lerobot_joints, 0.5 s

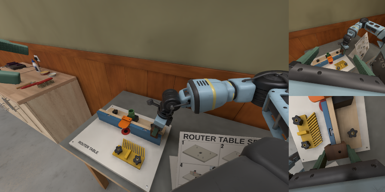R joints 109 53 -113 118 -96 62 22, 420 -214 130, 15 16 -97, 70 -72 -1, 57. L joints 85 44 -26 112 -71 78 -17, 401 140 526, 25 -88 -40, -96 -17 -21, 110. Torso joints 511. Base. Camera 104 -30 593, 77 -28 -57, -34 -94 0
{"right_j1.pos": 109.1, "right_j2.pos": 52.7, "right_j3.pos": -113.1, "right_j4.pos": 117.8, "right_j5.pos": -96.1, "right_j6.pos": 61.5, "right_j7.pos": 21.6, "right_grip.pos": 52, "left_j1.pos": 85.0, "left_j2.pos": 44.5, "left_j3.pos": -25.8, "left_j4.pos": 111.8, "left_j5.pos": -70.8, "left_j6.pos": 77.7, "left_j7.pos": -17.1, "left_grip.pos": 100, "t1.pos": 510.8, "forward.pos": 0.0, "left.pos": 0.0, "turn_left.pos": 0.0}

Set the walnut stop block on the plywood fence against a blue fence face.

{"right_j1.pos": 107.6, "right_j2.pos": 52.4, "right_j3.pos": -113.5, "right_j4.pos": 117.4, "right_j5.pos": -97.7, "right_j6.pos": 60.4, "right_j7.pos": 22.0, "right_grip.pos": 42, "left_j1.pos": 85.0, "left_j2.pos": 44.5, "left_j3.pos": -25.8, "left_j4.pos": 111.7, "left_j5.pos": -70.8, "left_j6.pos": 77.7, "left_j7.pos": -17.1, "left_grip.pos": 100, "t1.pos": 510.8, "forward.pos": -0.1, "left.pos": -0.1, "turn_left.pos": 0.0}
